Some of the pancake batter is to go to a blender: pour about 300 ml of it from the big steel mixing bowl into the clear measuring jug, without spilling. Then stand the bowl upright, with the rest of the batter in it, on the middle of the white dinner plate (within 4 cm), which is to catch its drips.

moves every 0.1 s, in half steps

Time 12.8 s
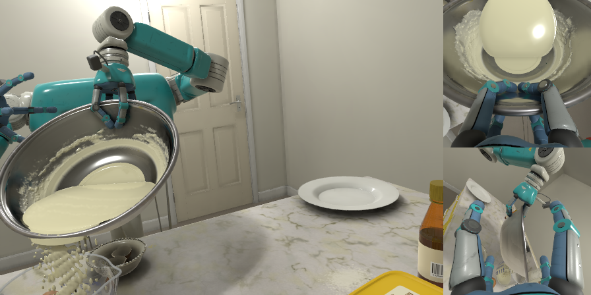C513 R398510431599507490491490401126t500427623i572500623m500572623r428500623e314568458 L444522425497595469423478441008t500511619i510500619m500490619r490500619e493500488

L497482500492500500500
L497482500492500500500
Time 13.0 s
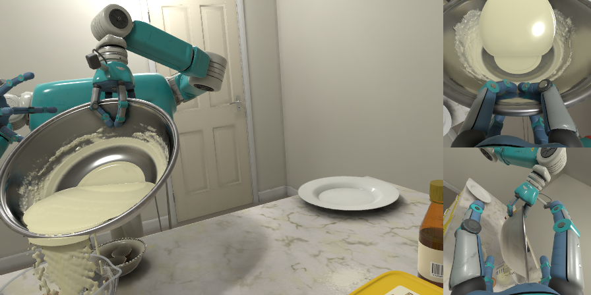C513 R398510431599507490491490401126t500427623i572500623m500572623r428500623e314568458 L444521425497595470422479440008t500511619i510500619m500490619r490500619e492499488

hold
L499486501
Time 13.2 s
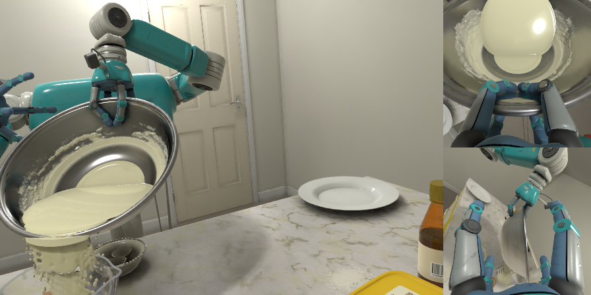C513 R398510431599507490491490401126t500427623i572500623m500572623r428500623e314568458 L443521424497596471422479440008t500511619i510500619m500490619r490500619e491498488

hold
hold
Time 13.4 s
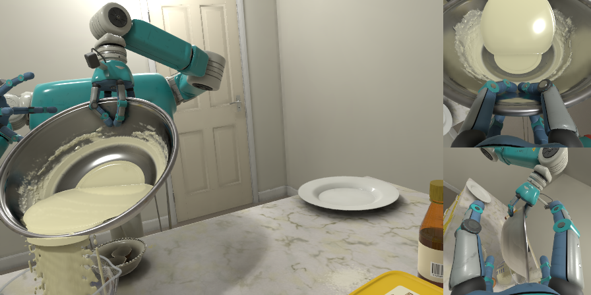C513 R398510431599507490491490401126t500427623i572500623m500572623r428500623e314568458 L444521424497596471423479440008t500511619i510500619m500490619r490500619e491498488

L498488504490500501500
hold
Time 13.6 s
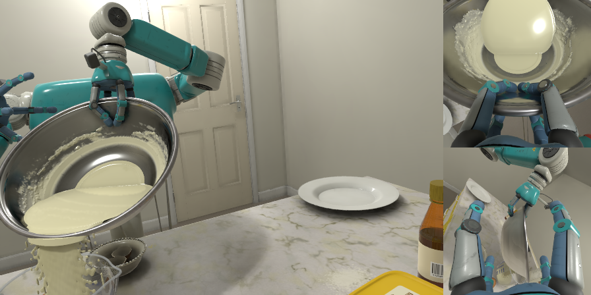C513 R398510431599507490491490401126t500427623i572500623m500572623r428500623e314568458 L443521424497596471422480440008t500511619i510500619m500490619r490500619e491498488

hold
hold
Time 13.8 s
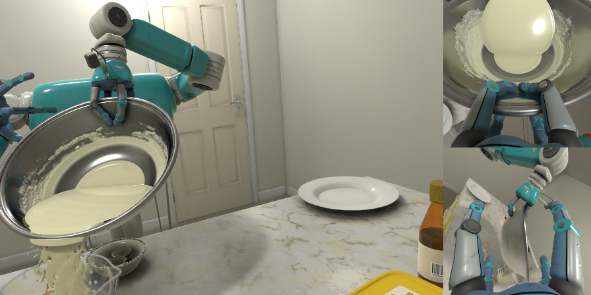C513 R398510431599507490491490401126t500427623i572500623m500572623r428500623e314568458 L443521424497596471422480440008t500511619i510500619m500490619r490500619e491498488

hold
hold
